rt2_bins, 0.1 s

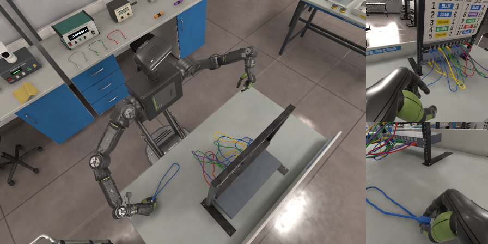R 405 -411 19, -29 56 -77, 89 45 0, 1, tips 15 36 124, 17 59 125, 7 44 70, -9 40 62, -21 40 55. L 331 418 285, -11 -63 -77, -99 17 0, 15, tips 15 -26 124, 15 -67 125, 6 -44 74, -10 -40 66, -21 -39 59. Base. Camera 736 -361 1322, -40 30 -87, 67 74 -6

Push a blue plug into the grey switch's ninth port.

0 128 128 128 128 128 128 254 128 128 128 128 128 128 128 128 127 128 128 127 128 128 127 128 128 128 128 128 128 217 128 128 128 128 128 128 128 128 128 128 128 128 128 128 128 128 128 128
